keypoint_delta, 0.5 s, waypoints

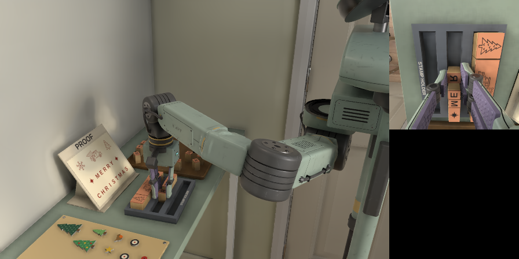R -86 592 874, 0 100 0, -96 0 26, 21. Base. Camera 633, 0 42 91, 100 0 0

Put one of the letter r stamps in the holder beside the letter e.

R500500500515500496485500504 B500500500
